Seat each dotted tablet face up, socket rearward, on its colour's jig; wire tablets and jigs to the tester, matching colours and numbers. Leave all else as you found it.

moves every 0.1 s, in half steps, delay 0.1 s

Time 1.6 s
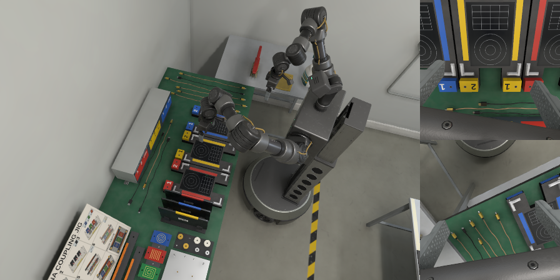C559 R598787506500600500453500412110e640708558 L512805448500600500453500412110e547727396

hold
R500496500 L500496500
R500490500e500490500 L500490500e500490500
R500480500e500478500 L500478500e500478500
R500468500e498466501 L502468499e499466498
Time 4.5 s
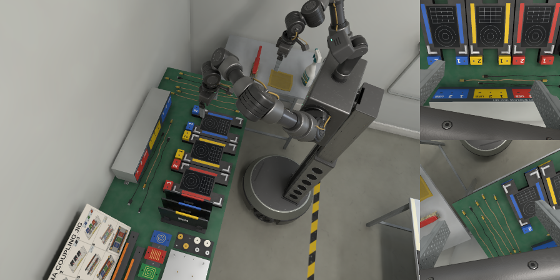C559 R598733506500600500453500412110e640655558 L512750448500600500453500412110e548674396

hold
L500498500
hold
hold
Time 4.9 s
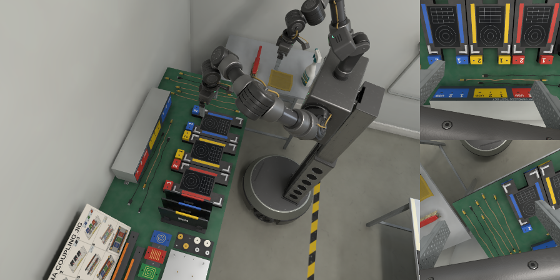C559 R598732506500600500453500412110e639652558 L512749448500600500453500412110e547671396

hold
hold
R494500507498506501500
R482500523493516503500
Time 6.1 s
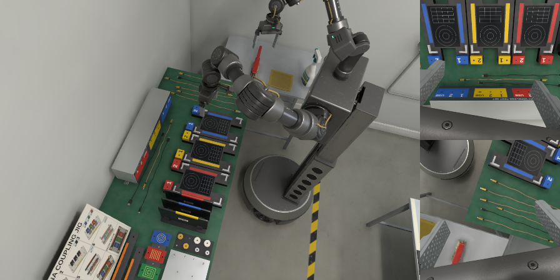C559 R583744545489596475405482475110e646671591 L512749448500600500453500412110e547671396

R520608644480580485500e560594585
R533606628486572482500
R538594601489558485500
R539576572492544488500
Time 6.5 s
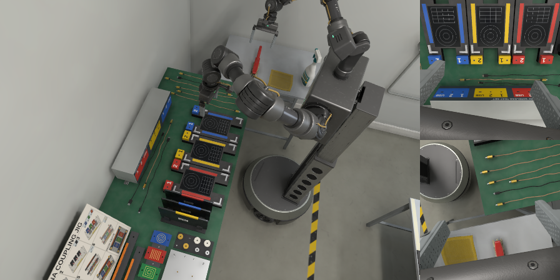C559 R587765573484594470405494530110e657690609 L512749448500600500453500412110e547671396

R529552546496530491500
R516524521499516494500
R505506506
hold
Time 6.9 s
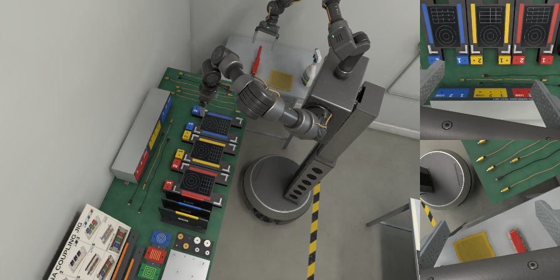C559 R592775582484594470412500547110e664699615 L513749448500600500453500412110e547671396

hold
hold
B499500500
B491500502
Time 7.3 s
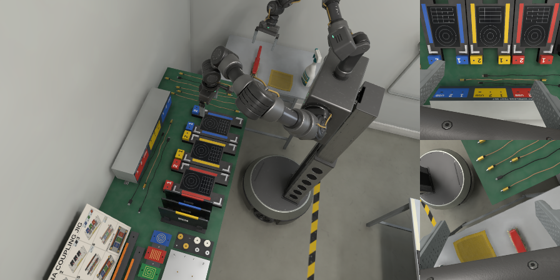C559 R592775582484594470412500547110e664699615 L512749448500600500453500412110e547671396

B478500506
B462500510
B449499513
B442499515
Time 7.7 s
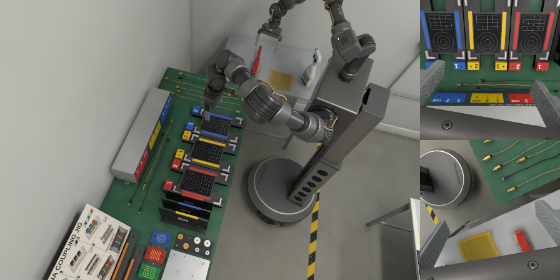C559 R598775577485594469411501545110e669699611 L520749442501600500455500411110e555671391

R510494493 B441499515
B446499512
B456500510
B471500506
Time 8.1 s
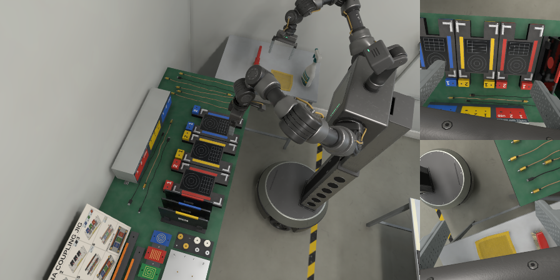C559 R616774561486594469409500542110e684699601 L545748423500600500458500409110e579671375

B487500503
hold
hold
hold
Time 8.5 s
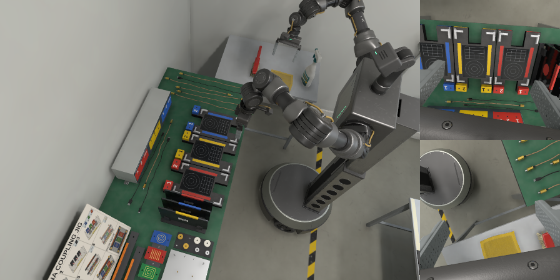C559 R619774559486594469409500541110e689699597 L549748421500600500459500409110e587671371

hold
hold
hold
hold
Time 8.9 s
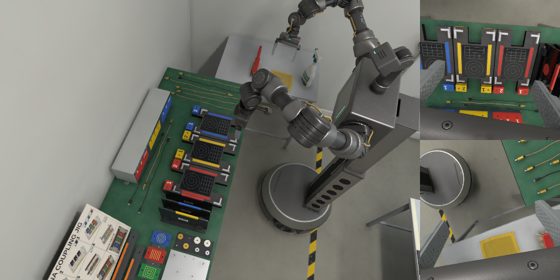C559 R619774559486594469409500541110e689699597 L549748421500600500459500409110e587671371

hold
hold
L500502500
L503504503502502499500
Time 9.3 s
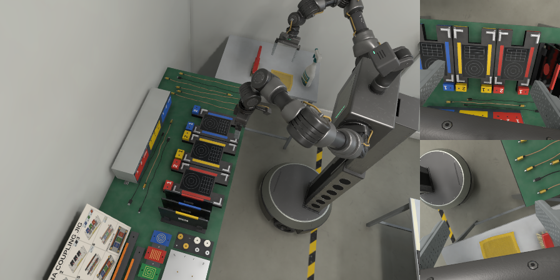C559 R619775560486594469409500541110e689699597 L548749421500600500459500409110e587671371

L505512506505506496500
L503520512506508493500
L503528516509510491500
L504534520510512489500
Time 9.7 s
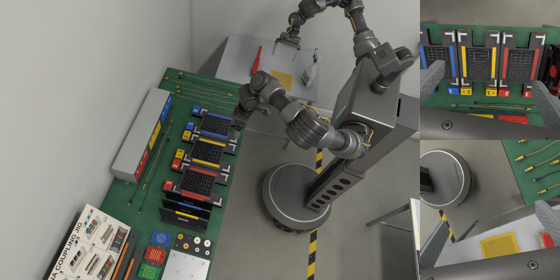C559 R619774559486594469409500541110e689699597 L549752422503600503455504411110e585673371

L510538522514516487500
L513542525516518486500
L515548528519520485500
L516552530521520484500
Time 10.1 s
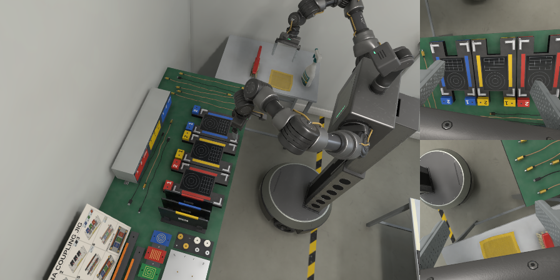C559 R619775559486594469409500541110e689699597 L551760427513598512447517417110e581679369

L517556529525522482500e469564479
L520556530528522483500e469572474
L522558530532522484500
L524556529534522483500
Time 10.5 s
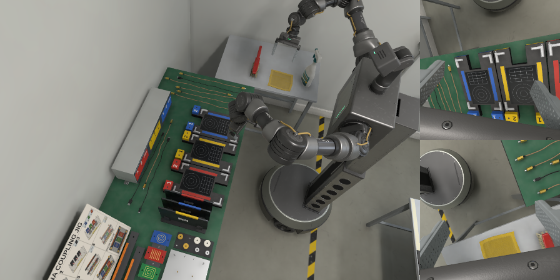C559 R619775560486594469409500541110e689699597 L555771434528593526438538431110e575691366

L525556526537520484500
L524554524540518487500
L524552520543516488500e491588460
L524550514545514489500e498592455
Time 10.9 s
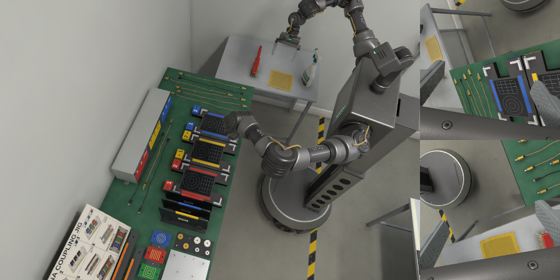C559 R619775560486594469409500541110e689699597 L560783439542580544435560454110e571706360

L520548506547512492500e505594452
L517548499549508496500e514590448
L514546492548506499500e518590446
L510540489548504505500
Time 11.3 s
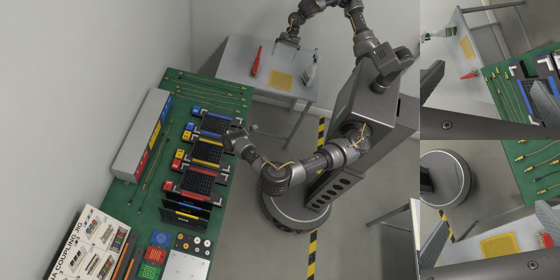C559 R619774559486594469409500541110e689699597 L564793440550560563435574481110e571725350

L501522508556506523500e530574454
L488486551568510551500e521566473
L473452587577510575500e515564489
L463426598579504589500e510558498
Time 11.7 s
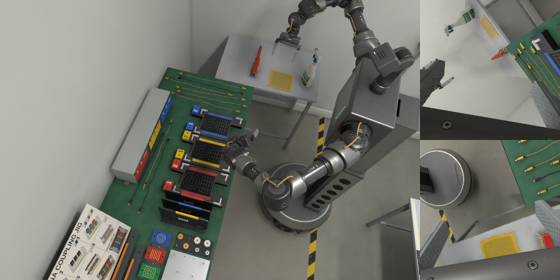C559 R619774559486594469409500541110e689699597 L563794446543540581419557515110e576740342

L458416587575494594500e514562496
L454420564567486593500e519564494
L452430539560478591500e523564492
L446434522555470589500e526562490
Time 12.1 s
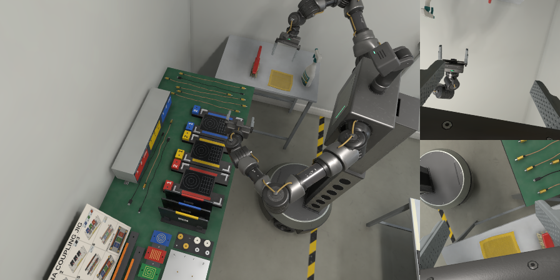C559 R619775560486594469409500541110e689699597 L554779461521516597404485523110e578752342

L441432505548462588500e530562489
L435432487540452585500e534560487
L430432466533444584500e538558483
L427436445524438579500e542556481
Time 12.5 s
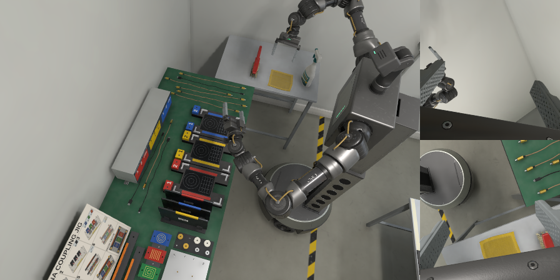C559 R619775560486594469409500541110e689699597 L541765461491488599431429485110e584764340

L426442423517432573500e544552480
L427448405510426568500e546548481
L431456390502422563500e550546480
L438482381491422554500e553540476
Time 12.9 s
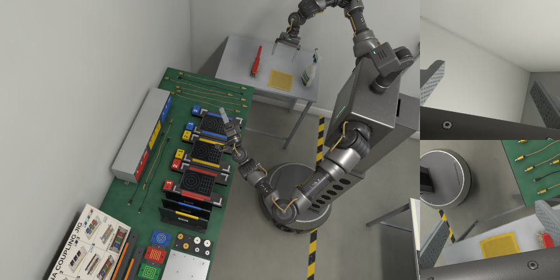C559 R619774559486594469409500541110e689699597 L527754444458466584489410457110e593774335

L455538380477426543500e558532468
L476598388463436530500e561520460
L495632395451444522500e562510457
L506638396445450518500e560502458
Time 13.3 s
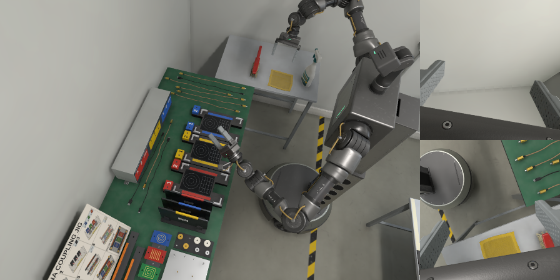C559 R619775560486594469409500541110e689699597 L519764420432464564532407482110e604780329

L516628399444456516500e556496460
L526620401441460515500e551492462
L533610402440464513500e547488464
L538598404439468512500e544484467
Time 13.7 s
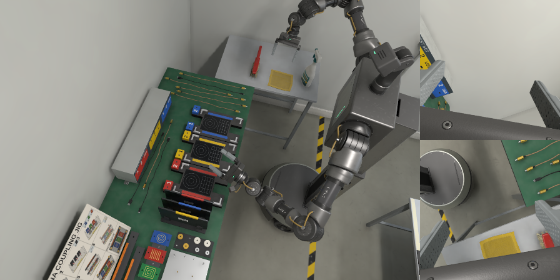C559 R619775559486594469409500541110e689699597 L523789399417479552541414530110e616779320

L540588408441472511500
L542578411443476510500
L543570415444480507500
L544560421448482506500
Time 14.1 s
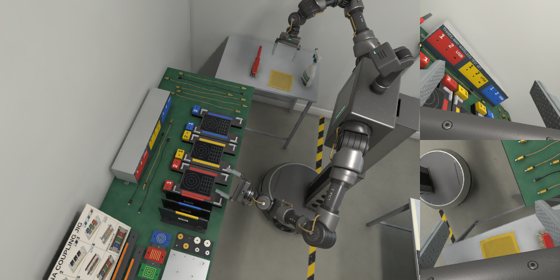C559 R619774559486594469409500541110e689699597 L531806380409492542537438569110e624775314

L543552428450484507500
L541544434454486505500
L539536439458490503500e524484485
L535530447462492504500
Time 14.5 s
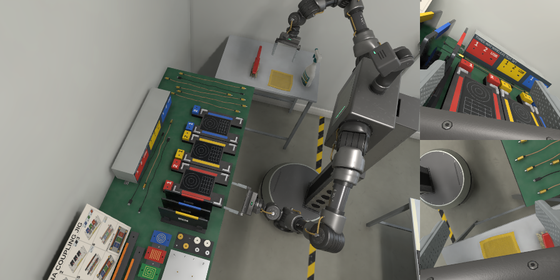C559 R619775559486594469409500541110e689699597 L540816366406501533531467589110e629770310

L532524453467492504500
L526518460470494502500
L522514466474496501500
L518510472479496503500
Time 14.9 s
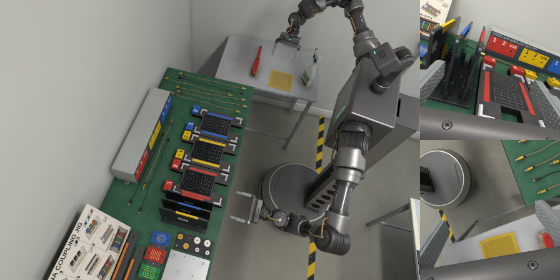C559 R619775559486594469409500541110e689699597 L546820356404507528527489596110e632767307

L514508478486498502500
L511506484489498500500
hold
hold
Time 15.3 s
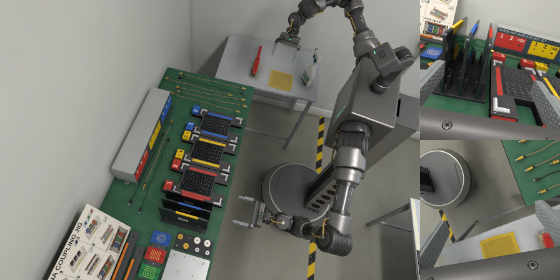C559 R619775559486594469409500541110e689699597 L549822352404509526526499597110e633765306

L500500500498500501500
hold
hold
hold
L486510504500500500460
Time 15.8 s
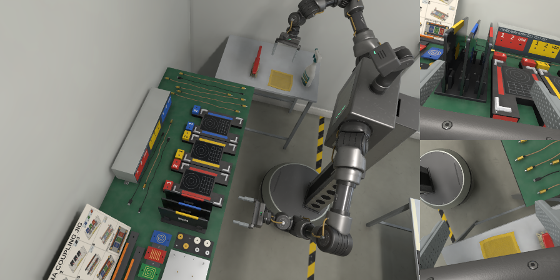C559 R619775559486594469409500541110e689699597 L549822352404509525526500597110e633765306

L471520509500500500460
L463526510502500499460
L463526510502500499460
L463528510500500500460
